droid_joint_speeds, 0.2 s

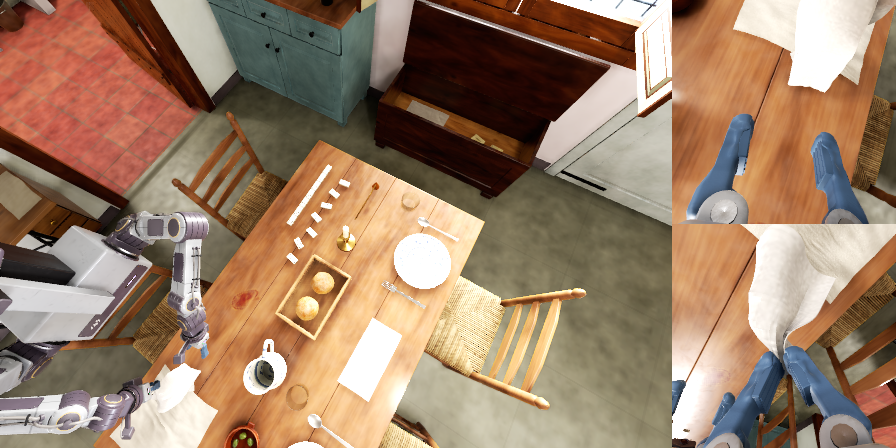R joints 155 6 21 113 11 -50 50, 351 -133 973, -10 9 -99, -64 -77 -1, 2. L joints 120 27 58 110 27 -17 -81, 382 6 932, 7 -59 -81, -99 -12 0, 48. Torso joints 419. Base. Camera 776 336 1927, -21 27 -94, 85 52 -5

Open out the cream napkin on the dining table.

[0.18, 0.27, 0.24, -0.07, 0.27, -0.13, 1.16, 1.00, -0.22, 0.36, -0.04, 0.13, -0.40, 0.12, -0.26, 0.33, 0.000, 0.000, 0.000, 0.00]
